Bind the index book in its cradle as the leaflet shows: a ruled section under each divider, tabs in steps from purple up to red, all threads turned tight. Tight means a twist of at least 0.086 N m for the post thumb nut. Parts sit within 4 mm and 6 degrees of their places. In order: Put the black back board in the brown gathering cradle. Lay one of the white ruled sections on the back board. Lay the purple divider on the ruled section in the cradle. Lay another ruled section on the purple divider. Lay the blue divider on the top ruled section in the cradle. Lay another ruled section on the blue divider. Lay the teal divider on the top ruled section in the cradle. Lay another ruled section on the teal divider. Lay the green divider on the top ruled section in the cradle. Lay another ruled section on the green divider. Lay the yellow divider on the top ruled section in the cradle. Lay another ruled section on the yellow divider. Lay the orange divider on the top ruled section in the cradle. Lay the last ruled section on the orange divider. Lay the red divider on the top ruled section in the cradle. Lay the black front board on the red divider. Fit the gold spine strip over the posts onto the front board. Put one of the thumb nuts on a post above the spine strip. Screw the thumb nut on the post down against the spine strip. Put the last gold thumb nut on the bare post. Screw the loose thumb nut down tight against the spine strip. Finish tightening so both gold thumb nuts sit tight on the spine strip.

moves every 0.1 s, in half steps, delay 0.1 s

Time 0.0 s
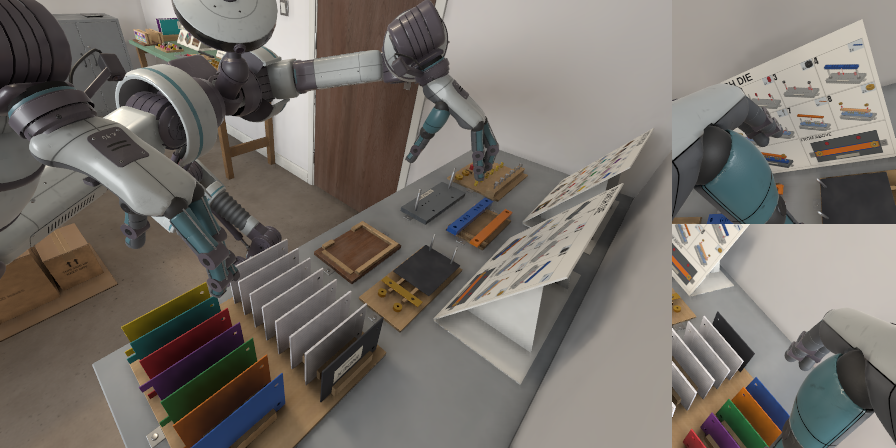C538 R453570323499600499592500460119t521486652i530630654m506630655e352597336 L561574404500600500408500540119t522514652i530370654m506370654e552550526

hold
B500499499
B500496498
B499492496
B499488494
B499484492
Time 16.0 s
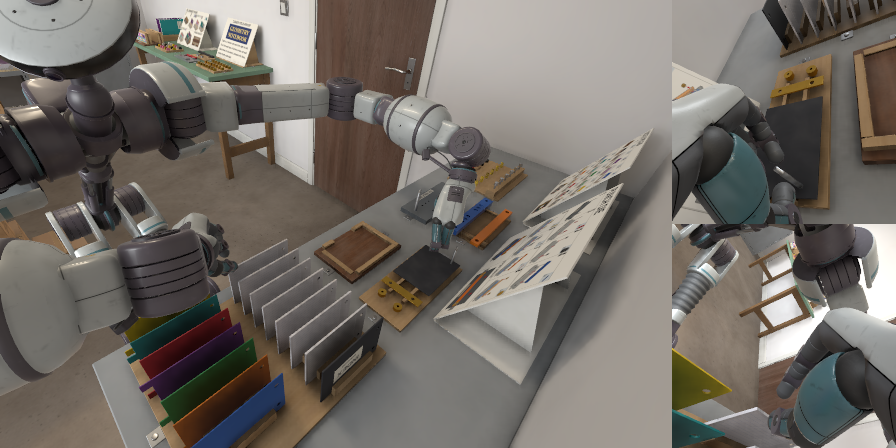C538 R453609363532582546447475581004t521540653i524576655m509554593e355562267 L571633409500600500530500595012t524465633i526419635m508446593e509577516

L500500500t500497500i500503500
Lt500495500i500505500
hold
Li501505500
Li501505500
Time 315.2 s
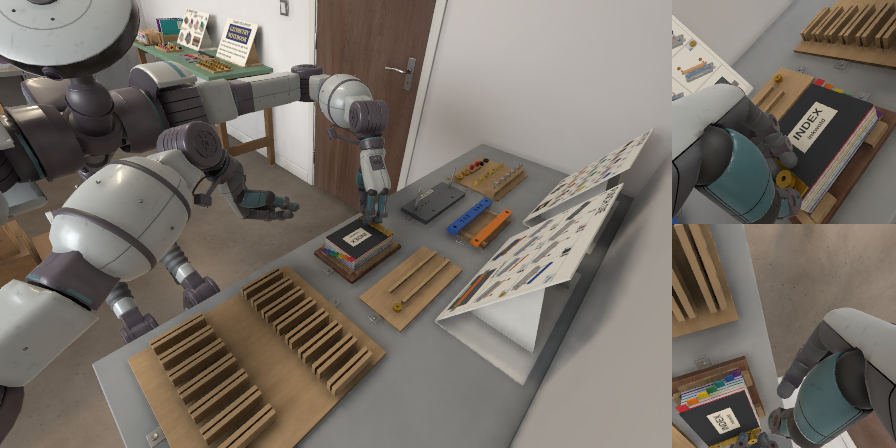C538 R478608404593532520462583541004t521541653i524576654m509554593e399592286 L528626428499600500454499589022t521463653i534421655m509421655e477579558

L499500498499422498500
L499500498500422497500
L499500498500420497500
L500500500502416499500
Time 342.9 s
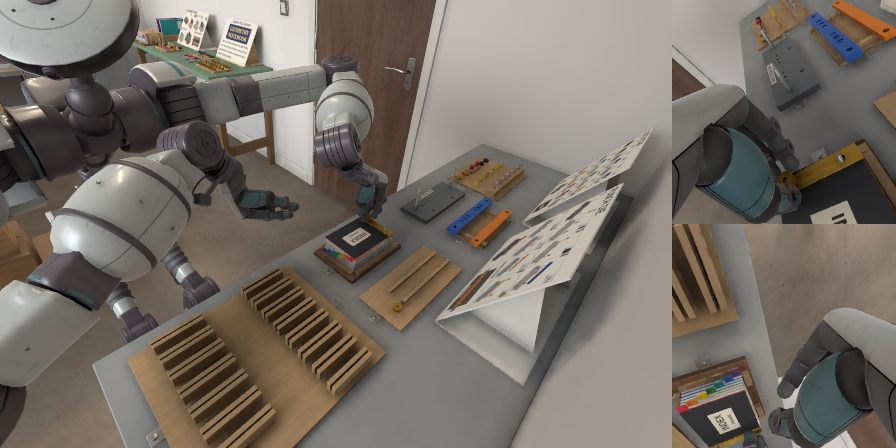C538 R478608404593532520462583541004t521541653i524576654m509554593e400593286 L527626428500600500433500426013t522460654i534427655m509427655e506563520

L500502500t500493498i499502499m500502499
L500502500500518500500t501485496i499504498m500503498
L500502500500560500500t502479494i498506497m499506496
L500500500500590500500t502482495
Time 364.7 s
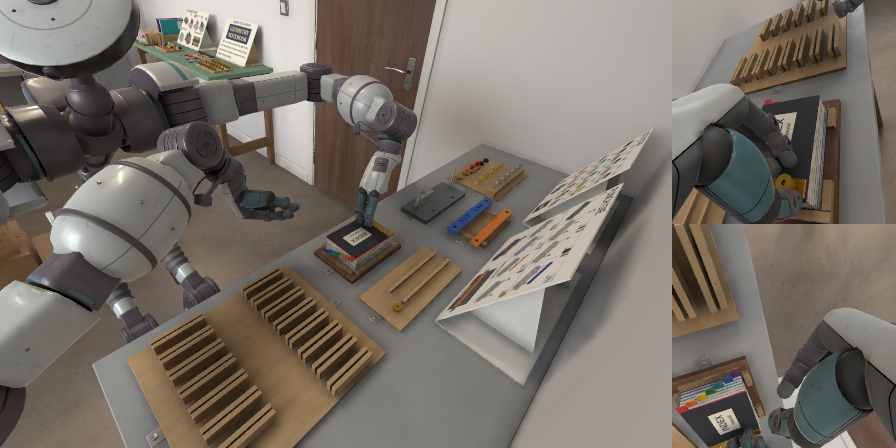C538 R478608404593532520462583541004t521541653i524576654m509554593e400593286 L527626428499600501519499598024t521464653i534420654m510419655e486575550

L503500500497444500500m499502499
L504500502496476498500m498505498
Lm498506497
L507502503m498507497
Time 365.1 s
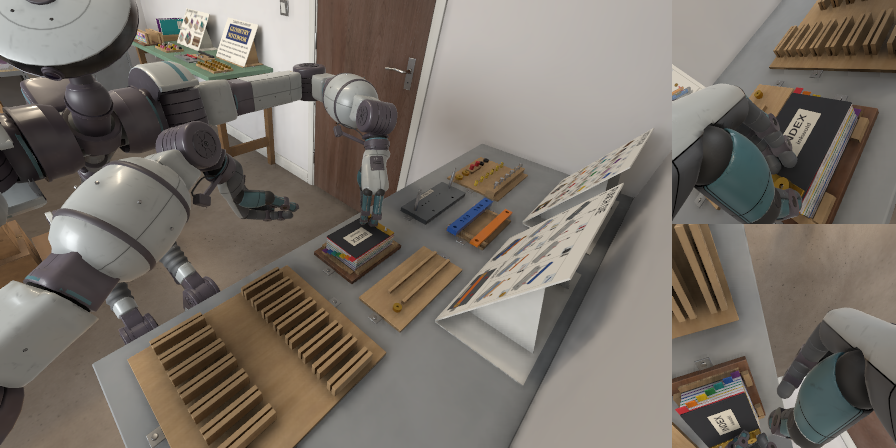C538 R478608404593532520462583541004t521541653i524576654m509554593e399593286 L527626427499600500488500599026t521464653i534420654m510415656e479577556

Lt500499500i500499500
L506504505497498500500t500495500i500503500m499504498
L507508507491498501500t500494500
L507510507491500501500t500499500m499503499
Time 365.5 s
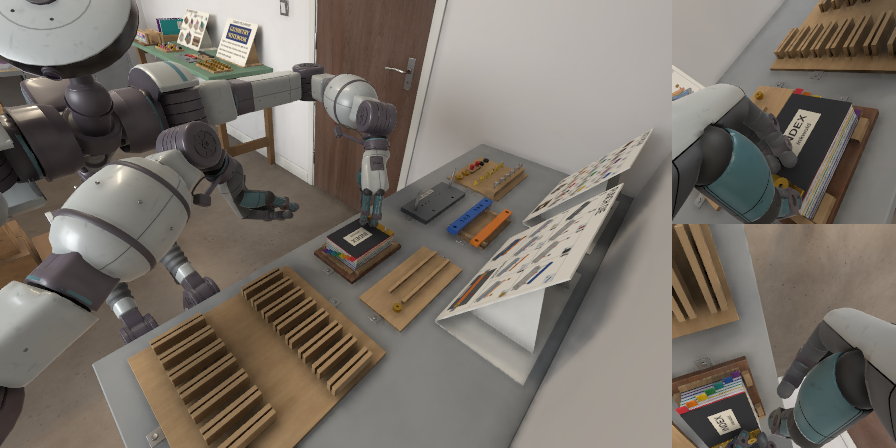C538 R478607404593532520463583541004t521541653i524576654m509554593e400593286 L527626427499600498488502599024t521463654i534421654m510415656e479577556

L505512504496502501500i500504500
L504512499498502501500i500504500
Li500504500
Lt498502500i500504500
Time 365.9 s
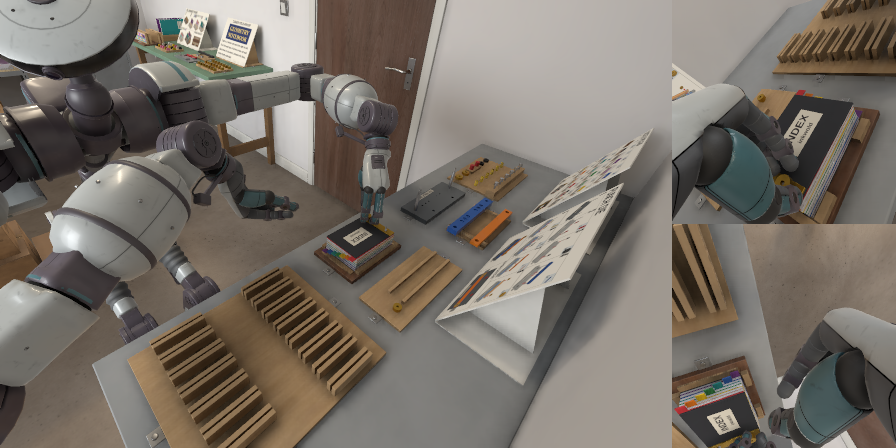C538 R478607404593532520463583541004t521541653i524576654m509554593e400593286 L527626428498600495488505599019t523462653i534426654m509418655e478577557

Li500504500
Li500504500
Li500504500
Li500504500
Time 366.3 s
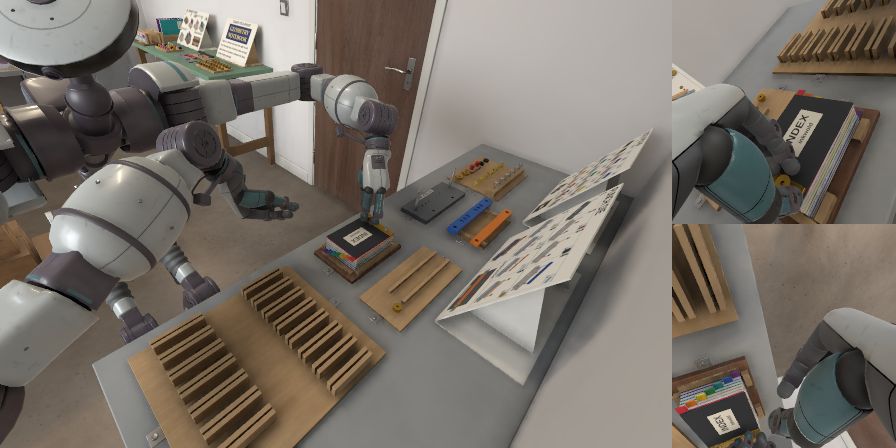C538 R478607404593532520463583541004t521541653i524576654m509554593e400593286 L527626428498600495488505599017t523462653i534431654m509418655e478577557

Li500505500
L503510500500512500500t498496499i499501499m500503499
L502512499500538500500t499489497i499503498m500506498
L502512499498556501500t500483495i498506497m499509497
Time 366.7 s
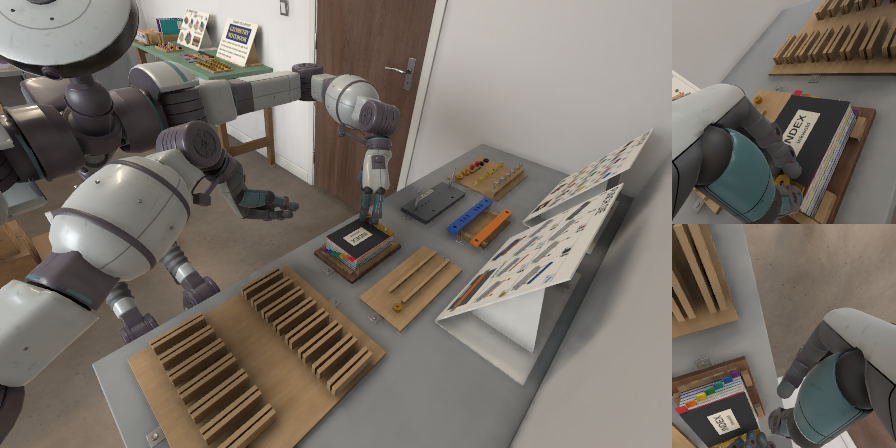C538 R477607404593532520463583541004t521541653i524576654m509554593e400593286 L527626428498600496500504600011t524460652i533435654m509421654e480577555

L503512498498562501500
L505510497498562501500
L504510495500564500500t497488497m500503499
Re499500498 L504510495500552500500t495490497e540484457
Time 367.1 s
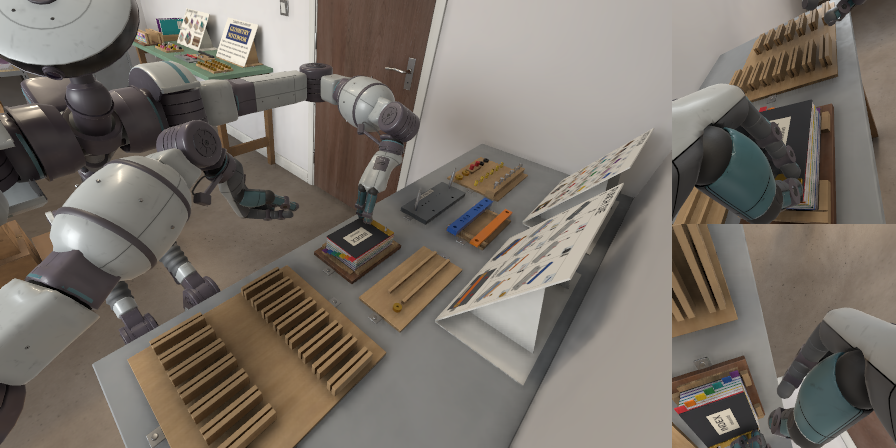C538 R478607404593532520463583541004t521541653i524576654m509554593e400593286 L527626429496600496539505592003t527454651i532437653m508425652e486575550

L503508493500528500500t495490497
L504508492500508500500
hold
hold
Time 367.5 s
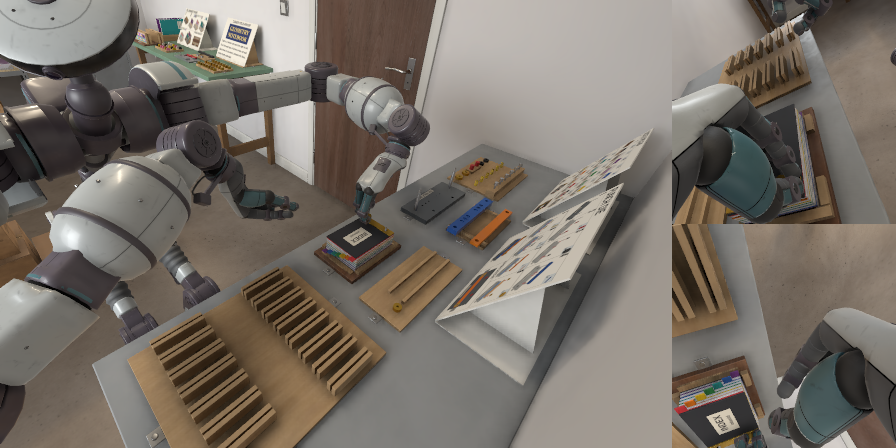C538 R477607404593532520463583541004t521541653i524576654m509554593e400593286 L527626429495600497554505584001t529453651i532437653m508426652e491573545

Lt497495498i500502499m500501499
Lt500499500i500501500m500501500
Lt500501500i500499500m500499500
L504508495
Lt498501500i500498500m500498500
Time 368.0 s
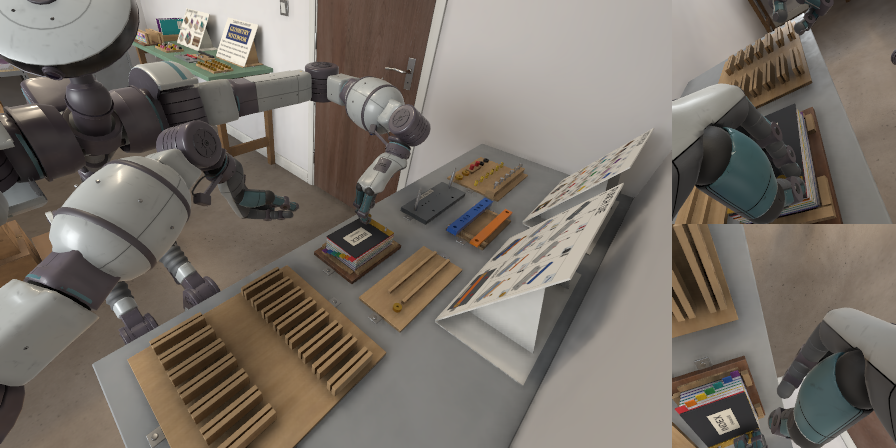C538 R478607404593532520463583541004t521541653i524576654m509554593e400593286 L527626428495600497555505584004t531455651i533436653m508425652e491573544

Lt498501500m500498500
Lt497504500i500495500m500496500
Lt497505500m500497500
Li499496500m500499500
Lt496505501i500499500m500501500
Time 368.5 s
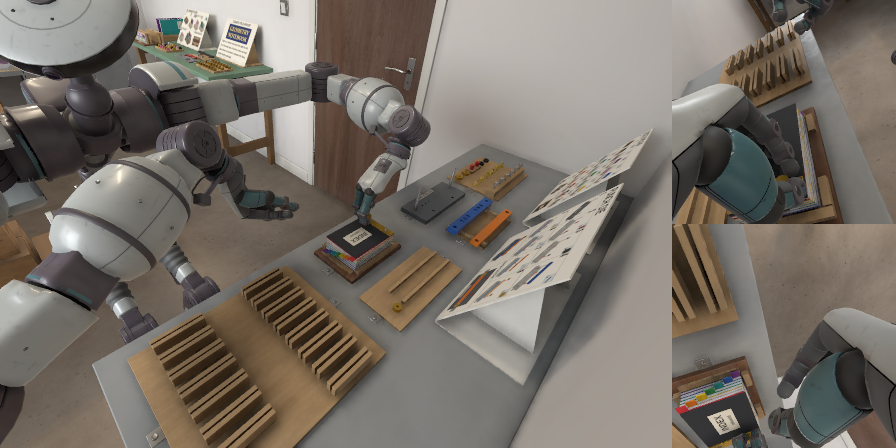C538 R478607404593532520463583541004t521541653i524576654m509554593e400593286 L527627428495600497555505584010t531457650i532431653m508422652e491573544

Lt495504502m500502500
Lt495505502i500501500m500502500
Lt494505502i500501500
L503506498
Lt494505502
L504506499t494505502
L504504499502484499500t493505502
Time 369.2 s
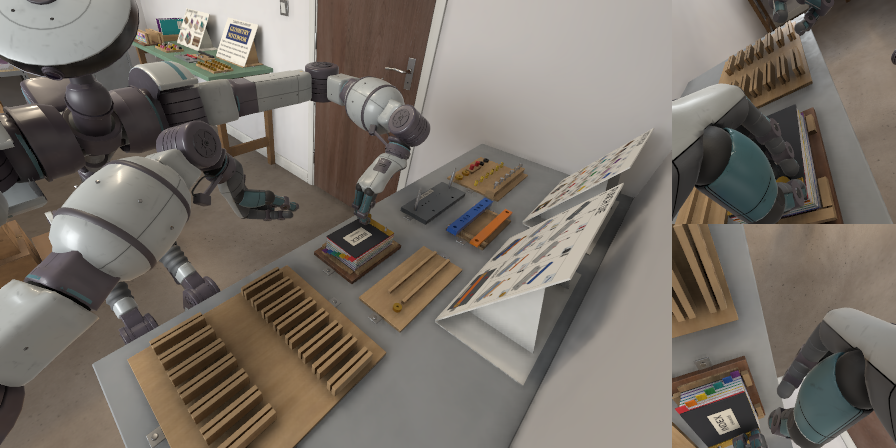C538 R478607404593532520463583541004t521541653i524576654m509554593e400593286 L527626428495600497555505584010t530458651i532431653m508424652e491573544

L503500498505450494500
L502498499506426491500
L500496500503420493500
L500496500499422496500t500498499
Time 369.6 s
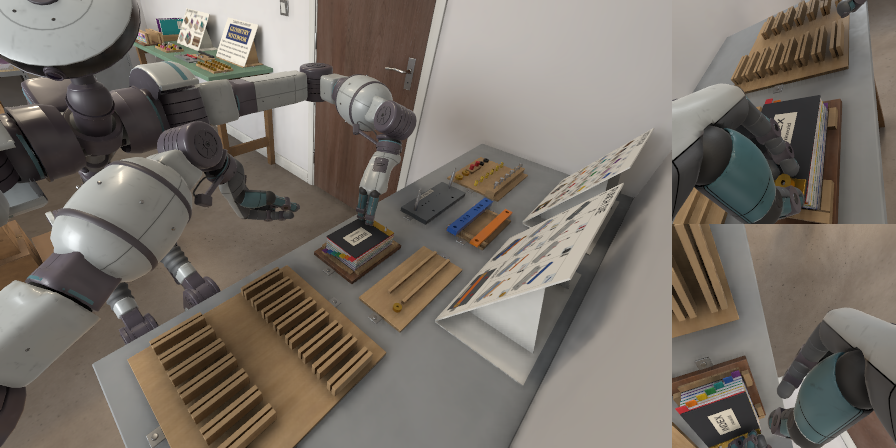C538 R478608404593532520462583541004t521541653i524576654m509554593e400593286 L527626428499600501511499599015t524463653i533431653m508424652e483576552

L500498497496448498500t504496499
L502500499497478500500t505495498
Lt504496499
L500500500t503496499
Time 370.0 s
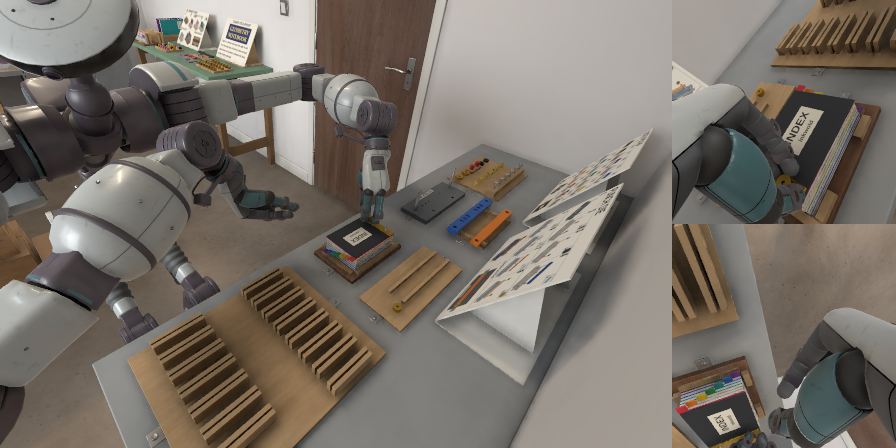C538 R478608404593532520462583541004t521541653i524576654m509554593e400593286 L527626427500600500486500599012t527460652i533431653m508424652e480577556

Lt494504501i501496501m501496502
L500504500496502501500m501500502
L501510502490502503500
L502510503491502504500t497502501i500498501m500503501
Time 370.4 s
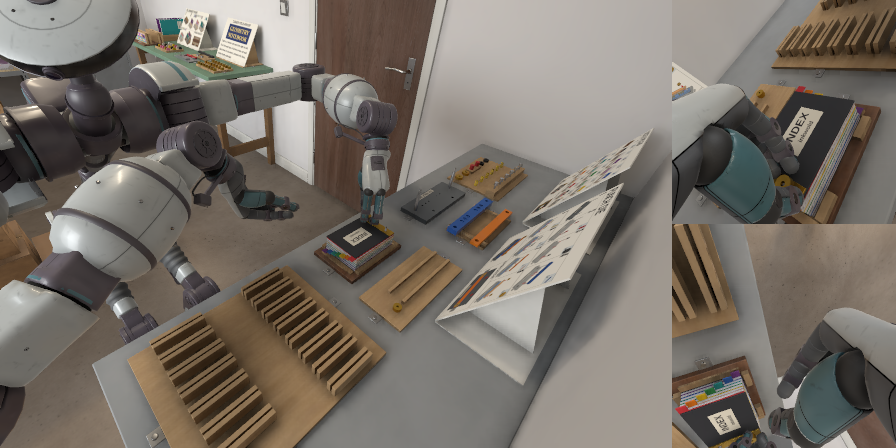C538 R478608404593532520462583541004t521541653i524576654m509554593e400593286 L527626427499600498487502599017t524463653i533428654m509423654e479577556

Lm500504501
L503510500498502501500i500499500m500505500
Lm500506500
Lm500506500
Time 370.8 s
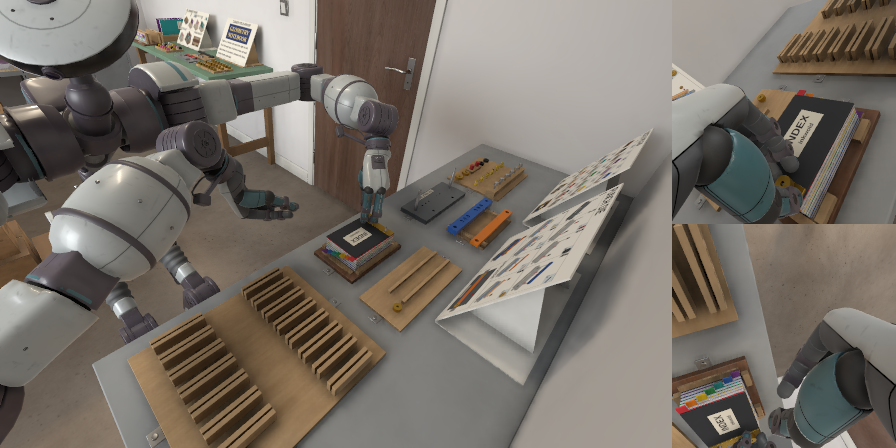C538 R478607404593532520463583541004t521541653i524576654m509554593e400593286 L527626427498600495488505599015t523463653i533426654m509428655e478577557

Lt499495499i500503499m499503498
L501512502500502500500t499488497i499506499m499505497
L501512502500522500500t500482495i499509498m499507496
L501512502500546500500m499508496
L502512499500558500500m499510495
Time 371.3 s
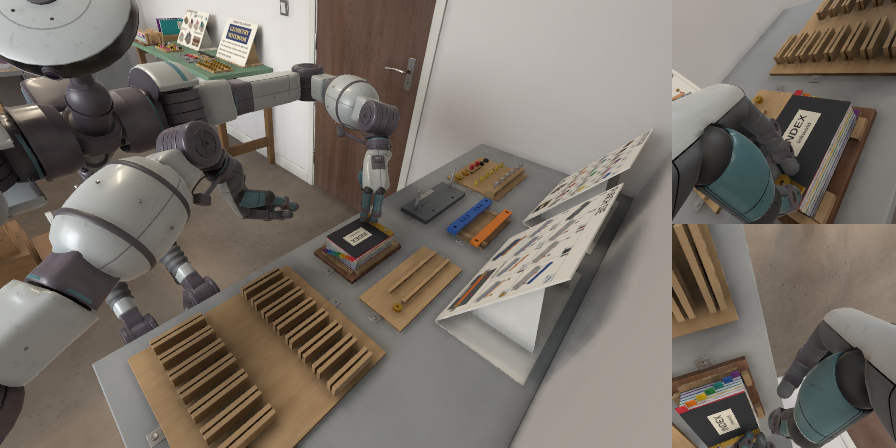C538 R477607404593532520463583541004t521541653i524576654m509554593e400593286 L527626428498600495499505600007t524458652i533433653m509428655e480577555

L500512497498562501500t497487496m499511495
L500512497500564503500t495488497i499503499m500510496
Re500498500 L500510497501562502500t493489497e547482449
L500510497501542502500m501506498
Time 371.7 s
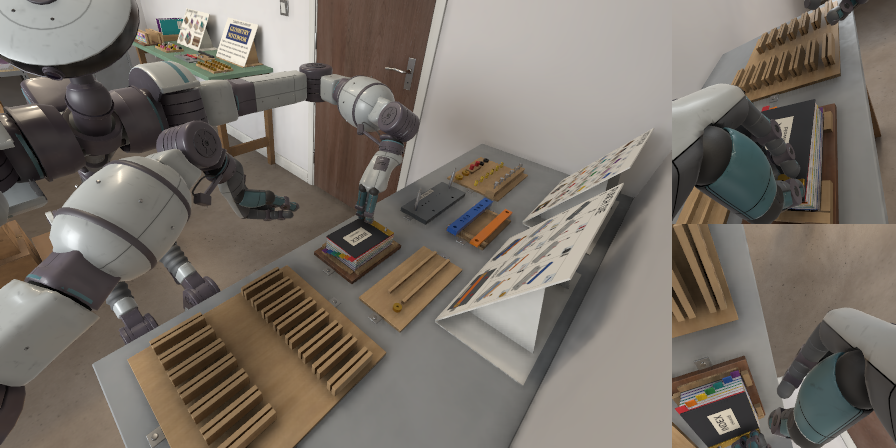C538 R478607404593532520463583541004t521541653i524576654m509554593e400593286 L527626428496600496538505592004t529456652i533433653m508430654e487575549

L500510497501518502500t493488496m500506497
hold
hold
L499510498500524500500
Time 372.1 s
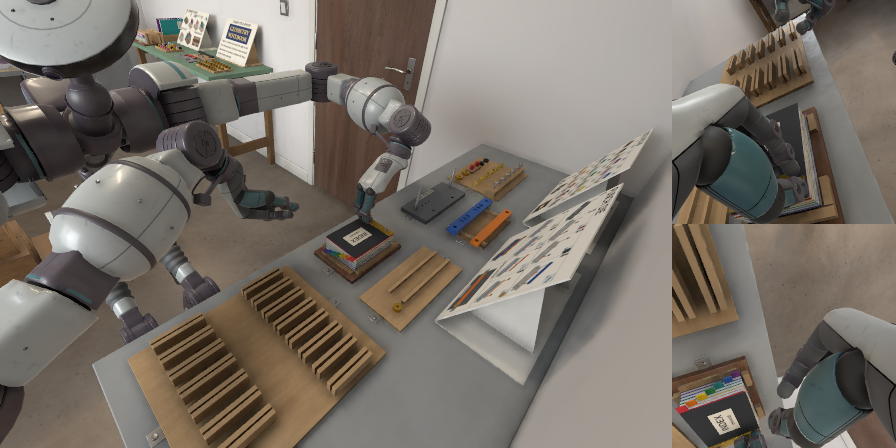C538 R478607404593532520463583541004t521541653i524576654m509554593e400593286 L527626428495600497554505584003t532456652i533433653m508432653e491573544

L497510500500544500500
L499510498501552502500
L499508498501550502500
L500508497500532500500
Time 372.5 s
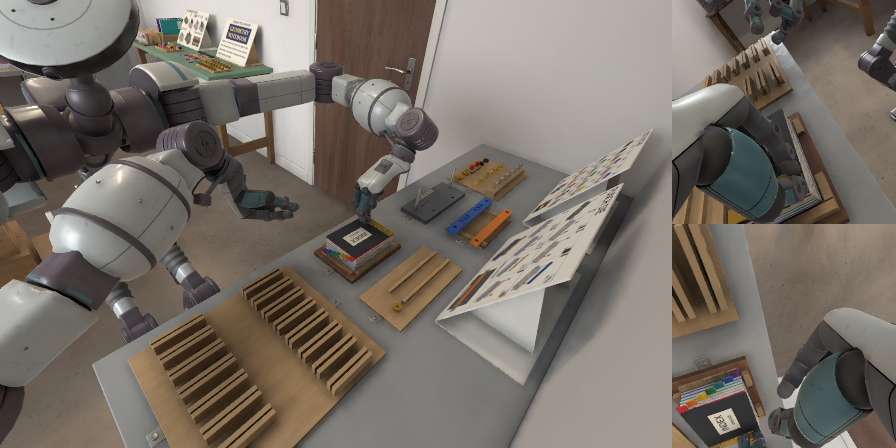C538 R478607404593532520463583541004t521541653i524576654m509554593e400593286 L527627428494600498577505564001t532455651i532434653m508431653e497571536

hold
hold
hold
Lt494492498i500501499m500505498
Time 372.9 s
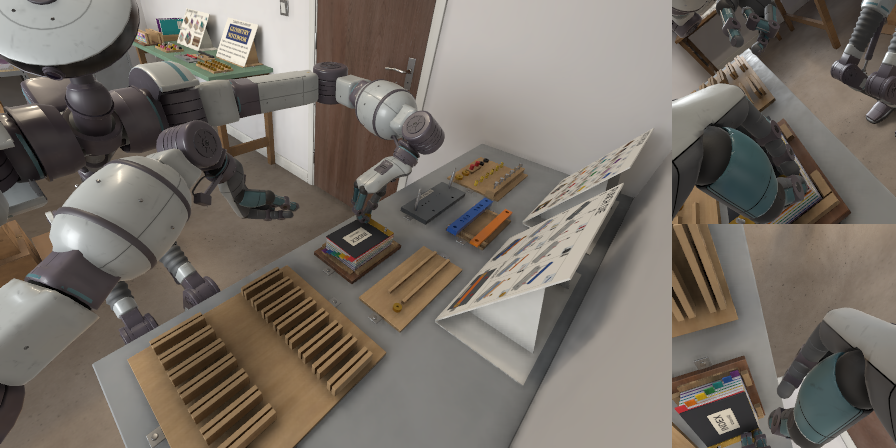C538 R478607404593532520463583541004t521541653i524576654m509554593e400593286 L527627428494600499582505557001t532454651i532435653m508431653e498571535

Lt498497500i500501500m500502500
L502506496t500501500i500499500m500499500
hold
Lt498501500i500498500m500498500
Lt498501500
